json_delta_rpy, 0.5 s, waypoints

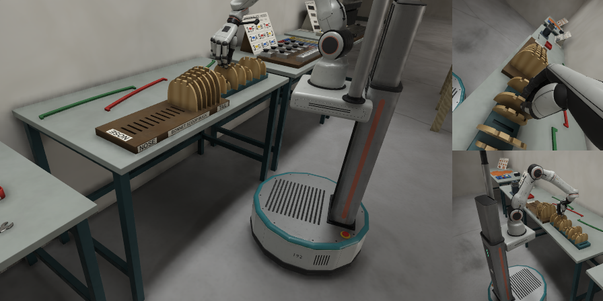R 568 -43 949, 0 -1 -100, 23 97 -1, 4, tips 21 53 177, 33 78 178, 9 78 178, -14 58 93, -30 56 84. Base. Camera 26 1444 1381, 28 -81 -51, -93 -36 6

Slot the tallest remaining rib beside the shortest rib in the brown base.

{"arm": {"position": {"x": 0.0, "y": -0.3, "z": 40.4}, "grip": 0.00, "thumb": {"thumb_x": 2.0, "thumb_y": 15.0, "thumb_z": -5.0}, "index": {"index_x": -1.1, "index_y": -7.0, "index_z": -3.1}, "middle": {"middle_x": -0.5, "middle_y": -5.7, "middle_z": -3.4}, "ring": {"ring_x": -0.9, "ring_y": 1.0, "ring_z": -7.9}, "little": {"little_x": 1.4, "little_y": 1.3, "little_z": -6.0}}, "base": {"forward": -0.1, "left": 0.0, "turn_left": 0.0}}
